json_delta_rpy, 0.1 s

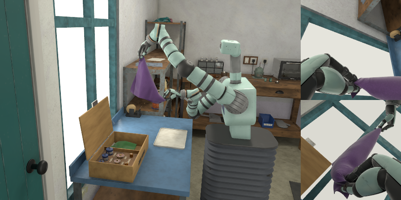R 466 12 299, 77 20 -61, 60 9 79, 0, tips 13 34 105, 18 42 105, 5 36 104. L 610 26 557, 33 14 -93, -63 77 -11, 0, tips 10 -36 105, 19 -40 105, 2 -39 106. Base. Camera 291 1589 758, 16 -95 -28, -98 -17 3

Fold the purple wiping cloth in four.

{"right": {"position": {"x": 2.2, "y": -1.3, "z": -3.1}}, "left": {"position": {"x": -3.6, "y": -0.1, "z": 0.9}, "rotation": {"roll": 0.5, "pitch": 0.7, "yaw": -2.1}}}
